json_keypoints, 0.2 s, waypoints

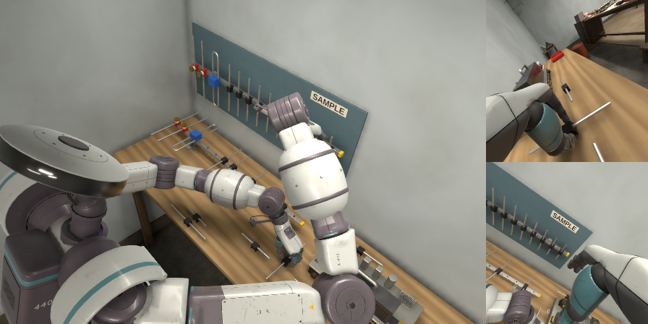R 688 -157 504, 0 0 -100, 100 0 0, 119, tips 21 -14 152, 30 130 154, 6 130 155. L 657 -215 31, 1 -5 -100, -1 100 -5, 13, tips 21 -33 153, 23 -79 155, 9 -54 93. Base. Camera 10 -599 1211, 51 52 -68, 74 -68 4
{"right": {"points": [687.9, -156.6, 624.1, 618.2, -157.2, 504.2, 757.2, -157.0, 504.0], "thumb": [21.3, -13.6, 151.9], "index": [29.9, 129.6, 153.6], "middle": [5.7, 130.2, 154.5]}, "left": {"points": [656.1, -209.3, 150.5, 656.9, -198.4, 29.8, 657.3, -231.4, 31.4], "thumb": [21.3, -33.4, 152.8], "index": [23.2, -79.4, 154.6], "middle": [8.7, -54.1, 92.8]}, "base": [0.0, 0.0, 0.000]}

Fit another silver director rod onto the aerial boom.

{"right": {"points": [687.9, -156.7, 624.1, 618.2, -157.2, 504.2, 757.2, -157.0, 503.9], "thumb": [21.2, -13.5, 151.9]}, "left": {"points": [656.1, -209.3, 151.5, 656.9, -200.7, 31.0, 657.3, -229.2, 32.3], "thumb": [21.3, -35.6, 152.8], "index": [23.2, -75.4, 154.7], "middle": [8.6, -54.2, 92.1]}, "base": [0.2, 0.0, 0.000]}
